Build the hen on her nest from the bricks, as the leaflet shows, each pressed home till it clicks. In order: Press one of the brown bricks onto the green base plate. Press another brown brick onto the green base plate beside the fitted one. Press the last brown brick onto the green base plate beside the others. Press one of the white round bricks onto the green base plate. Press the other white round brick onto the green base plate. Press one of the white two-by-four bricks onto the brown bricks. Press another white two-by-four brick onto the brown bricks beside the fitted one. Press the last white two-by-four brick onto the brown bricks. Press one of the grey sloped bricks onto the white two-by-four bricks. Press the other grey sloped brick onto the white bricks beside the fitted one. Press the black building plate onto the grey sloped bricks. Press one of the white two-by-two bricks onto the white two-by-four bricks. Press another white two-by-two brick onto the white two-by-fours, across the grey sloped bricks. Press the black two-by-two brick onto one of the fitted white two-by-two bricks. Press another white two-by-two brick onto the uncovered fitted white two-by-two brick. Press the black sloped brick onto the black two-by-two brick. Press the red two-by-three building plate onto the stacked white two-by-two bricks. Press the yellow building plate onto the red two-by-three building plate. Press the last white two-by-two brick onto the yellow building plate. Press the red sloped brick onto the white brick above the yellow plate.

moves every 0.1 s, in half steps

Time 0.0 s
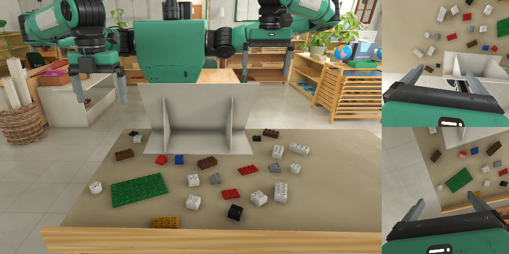C527 R440551388500600499599500488110e372509451 L557541420500600500401500511110e624500483

R498498501 L498498501
R498494501 L498492501
R499480504e502484499 L499480504e497482497
R499464504e502468499 L499464504e499466498
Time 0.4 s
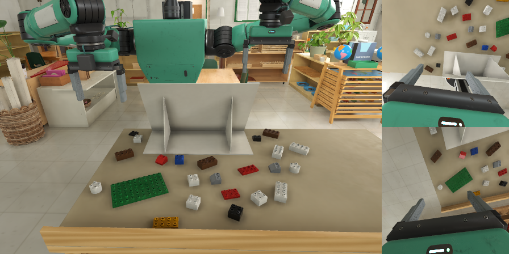C527 R440550388500600500599500488110e372508451 L557539420499600501401499511110e624499483

R499450504e504458499 L499450504e497456495
R497450503e505460497 L497450503e497456495
R498454501e505460497 L498454501e497456495
R498458501e505460497 L498456501e497456495
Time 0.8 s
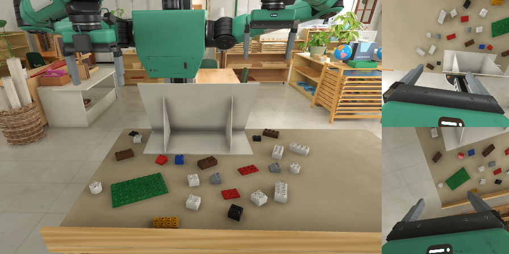C527 R440538388500600500599500488110e372498451 L557528420499600500401499511110e624490483

R499458502e505460497 L499456502e497458495
R499460504e502462499 L499460504e499458496
R499472504e501468498 L499470504e499462498
R498488501
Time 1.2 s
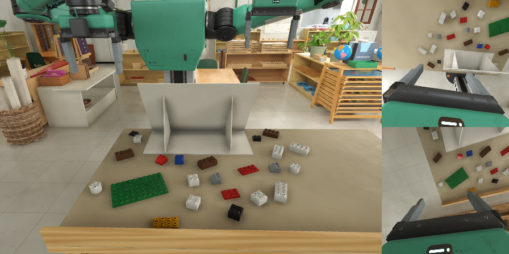C527 R441531388500600499599500488110e372489451 L557521420499600500401499511110e624481483

hold
hold
L498496501
hold
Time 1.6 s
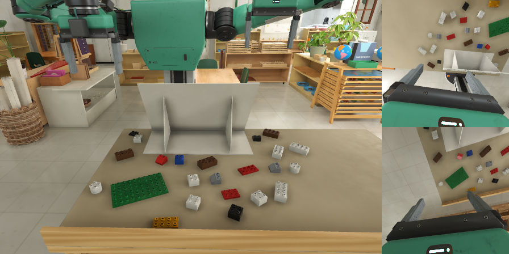C527 R440532388500600500599500488110e372489451 L557521420499600500401499511110e624480483

B501501498
B509506489
L498498501 B522515474
B533522462
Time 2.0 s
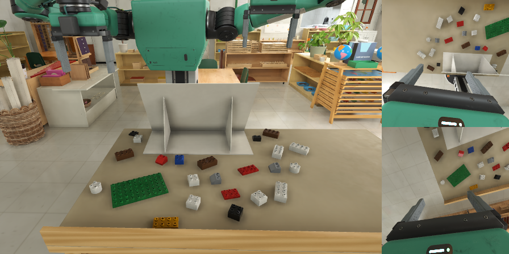C527 R435531385500600499599500483110e371489450 L553520410500600500401500516110e624480473

B536524459
B530520466
B518512479
hold
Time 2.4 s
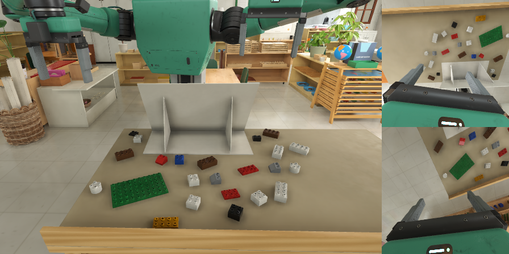C527 R427532375500600500597500475110e368489448 L547522390499600501403499524110e622480445

hold
hold
hold
hold
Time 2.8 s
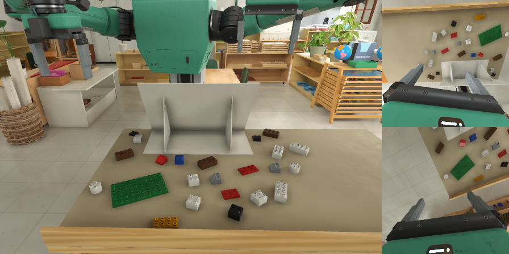C527 R427531377500600499597500475110e368489448 L546521393500600500403500524110e622480445

hold
hold
hold
hold
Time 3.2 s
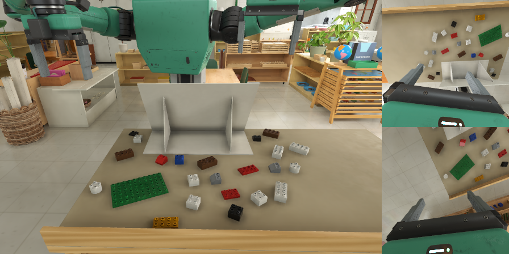C527 R427531377500600499597500475110e368489448 L547521392500600500403499524110e622480445

hold
R517514512500506500460
R537530527500514500460
R549552539500518500460
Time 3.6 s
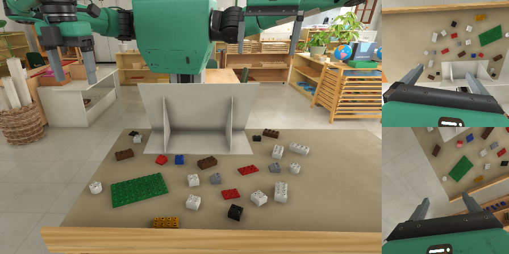C527 R432536380500600500595500468074e368490447 L547521392500600501403499524110e622480445

R553568541500520500461
R557580542502520498500
R557582542500520498500
R559584542500520500500
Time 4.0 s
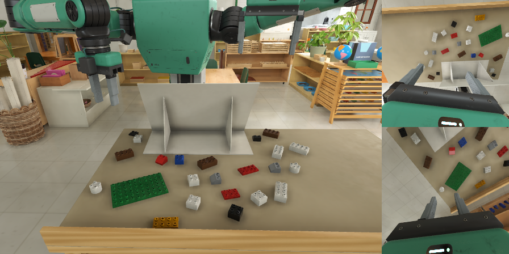C527 R444552387500600500590500456046e370498445 L547521392500600500403499524110e622480445

R559584542500520500500
R559584542500520500500
R557582542500520500500
R559584544500520498500e533538480
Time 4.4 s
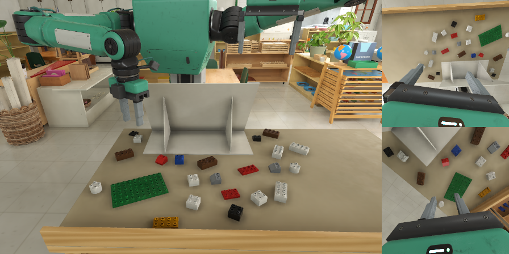C527 R457570396499600500582501443046e376507441 L547521392500600500403499524110e622480445

R555584543500520498500e537542483
R546586546500520500500
R532588550498518500500
R499582554498518500500
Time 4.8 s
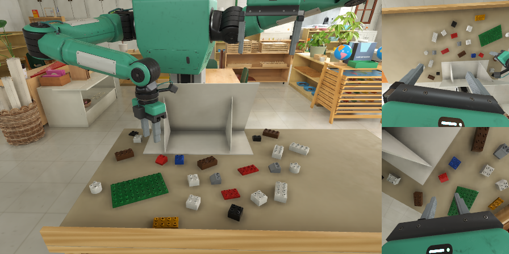C527 R467592407500600500571500430046e382517438 L547521392499600500403499524110e622480445

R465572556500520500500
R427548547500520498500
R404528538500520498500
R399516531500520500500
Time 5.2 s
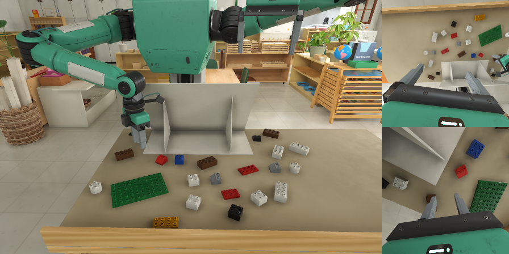C527 R454602415500600500561500421046e368523446 L546521392500600500403499524110e622480445

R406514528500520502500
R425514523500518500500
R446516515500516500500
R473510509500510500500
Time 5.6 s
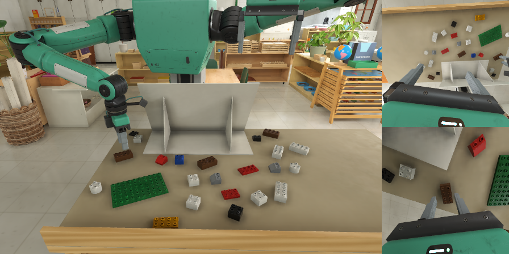C527 R436606420500600500549500413046e355524456 L547521392500600500403499524110e622480445

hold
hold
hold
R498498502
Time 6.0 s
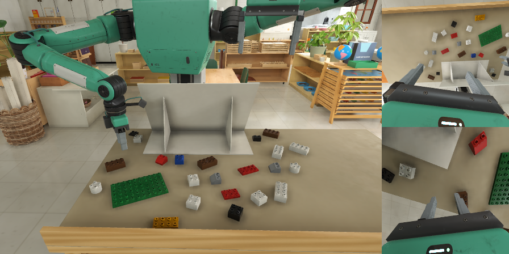C527 R436606420500600500548500413046e355524457 L547521392500600500403499524110e622480445

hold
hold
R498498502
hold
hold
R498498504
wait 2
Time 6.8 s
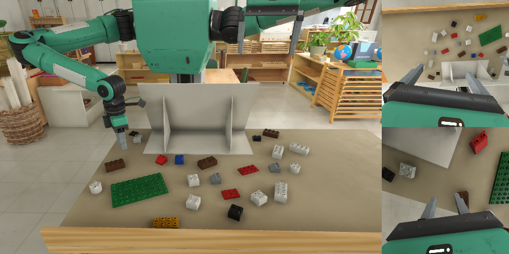C527 R436606420500600500548500413046e354524457 L547521392500600500403499524110e622480445

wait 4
R500498502
hold
hold
R496500481500502500500
R491502461
R487502446500502500500e514492486
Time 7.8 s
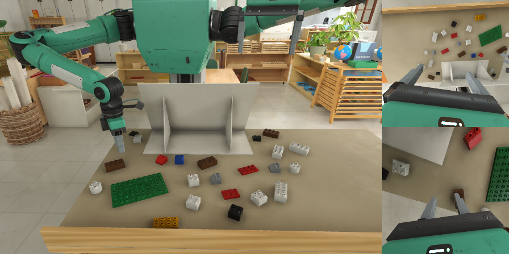C527 R435606415500600500548500412046e355524456 L547521392500600500403499524110e622480445

R485500442500502500500e516492484
R487500448500502500500
R491500463500502500500
R494498481
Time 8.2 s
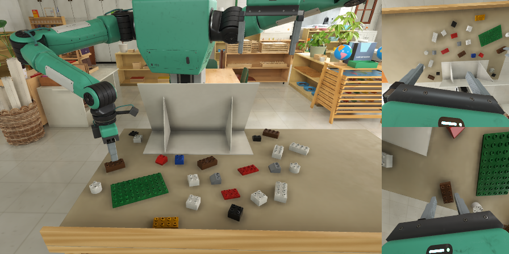C527 R432606404500600501546501411046e358523454 L547521392500600500403499524110e622480445

R497498494
hold
hold
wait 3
R499516504
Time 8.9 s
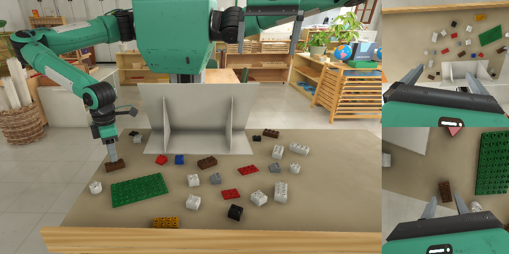C527 R432606404500600501546500411046e359523453 L547521392500600500403499524110e622480445

R499532504498500500500
R500536502
R500530502
R500522502
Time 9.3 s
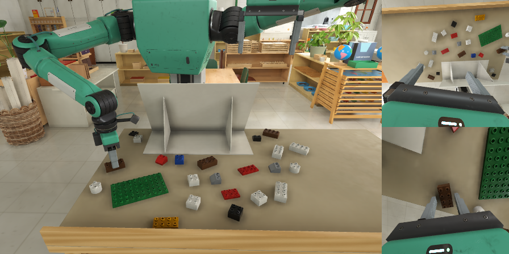C527 R432614404500600500546500411046e360527453 L547521392500600500403499524110e622480445

R500514502
R500508502
hold
hold
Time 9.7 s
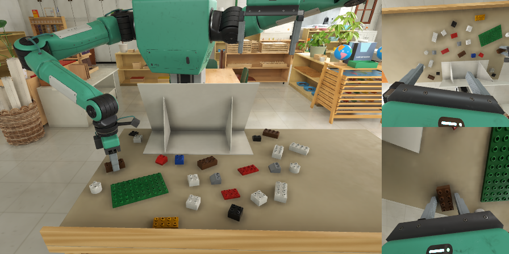C527 R432616404500600500546500411046e360528453 L547521392500600500403499524110e622480445

R498498504500500500471
hold
hold
hold
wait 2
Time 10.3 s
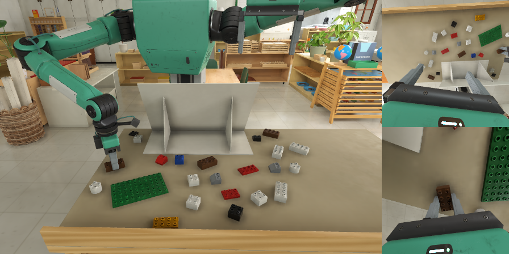C527 R432616404500600500546500411031e360528453 L547521392500600500403499524110e622480445

R502482496500506500500
R505466491500514500500
R508470487500524500500
R508482481500532500500
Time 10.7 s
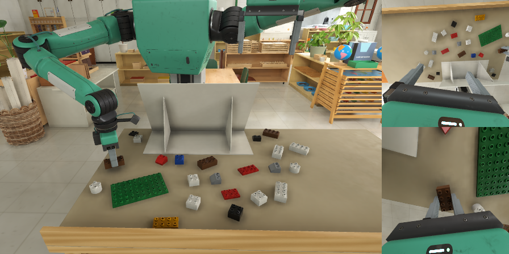C527 R434611402500600500537500407031e361526452 L547521392500600500403499524110e622480445

R509488479500536500500
R509490479500536500500
R511492477498536500500
R511494477498536500500
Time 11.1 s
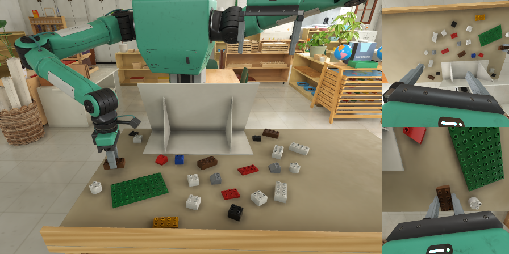C527 R436609397500600500510500401031e364527450 L547521392500600500403499524110e622480445

R509494479500538500500
R511494479500536500500
R511494477500536500500
R511494477500536500500
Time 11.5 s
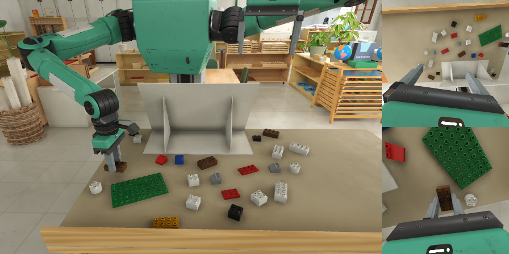C527 R438608391500600500482500402031e368528448 L547521392500600500403499524110e622480445

R511494477498536502500
R509496479498536502500
R509496479500536500500
R511496477500536500500
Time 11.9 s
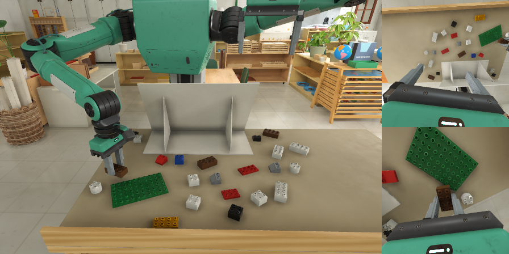C527 R440608387500600500459500409031e372529445 L547521392500600500403499524110e622480445

R511494477498536500500
R511494477498536500500
R509496477500536500500
R511498477500536500500
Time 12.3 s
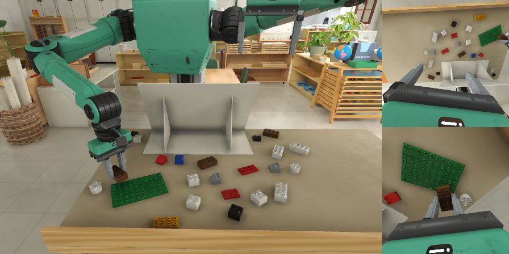C527 R443607381500600500433500426031e377530443 L547521392500600500403499524110e622480445

R511498479500536500500
R511498479500536500500
R511498479500536500500
R509500477498536500500
